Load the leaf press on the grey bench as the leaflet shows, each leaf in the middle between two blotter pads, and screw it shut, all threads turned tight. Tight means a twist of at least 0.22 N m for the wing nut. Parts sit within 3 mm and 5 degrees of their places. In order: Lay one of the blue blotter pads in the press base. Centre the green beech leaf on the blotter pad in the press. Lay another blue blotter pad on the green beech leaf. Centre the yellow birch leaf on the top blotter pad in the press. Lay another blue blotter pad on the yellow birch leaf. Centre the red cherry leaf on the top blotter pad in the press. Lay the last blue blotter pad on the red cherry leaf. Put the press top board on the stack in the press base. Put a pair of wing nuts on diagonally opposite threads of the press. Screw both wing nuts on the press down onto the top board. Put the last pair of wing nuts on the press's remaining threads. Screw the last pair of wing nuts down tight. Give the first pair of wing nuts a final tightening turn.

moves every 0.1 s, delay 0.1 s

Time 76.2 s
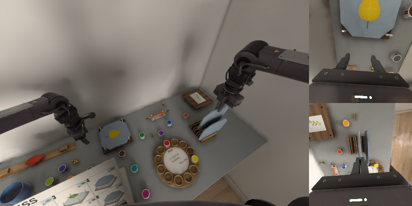C547 R582617345500600500543500410004e615532281 L400658326500600500545500411065e377558262

L438502476
L438501477
R500499499 L439501477500501500500
L439501477
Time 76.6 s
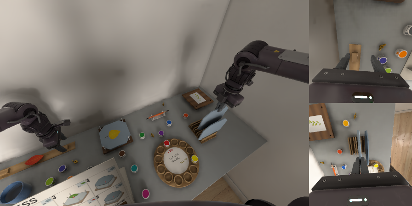C547 R582617346500600501543500410004e615532281 L373659316500600500545500411065e372557249

L440501477
L443501478
L448501480
L461500485500500501500
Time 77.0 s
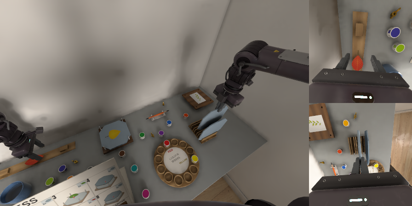C547 R582617346500600501543500410004e615532281 L346660306500600500544500410065e371557244

L476500490
L489499495
hold
hold
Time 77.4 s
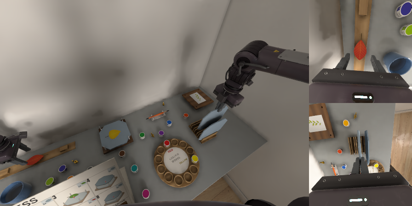C547 R582617346500600500543500410004e615532281 L333661301500600500544500410065e372558245

hold
hold
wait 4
R502500499 L503498499
R503500499
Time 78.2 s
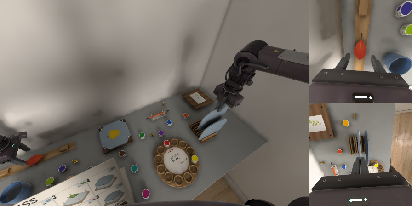C547 R582617346500600500543500410004e615532281 L333661301500600500544500410065e371558245

hold
hold
hold
L501508499e502501508
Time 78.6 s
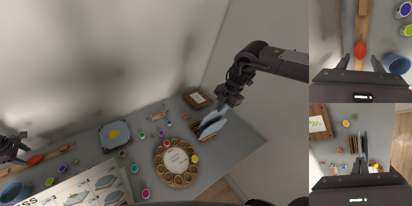C547 R582617346500600500543500410004e615532281 L334661301500600500544500410065e371558245

L500517499500499500500e503504514
L500524500
L500527499500499500500
L500520499
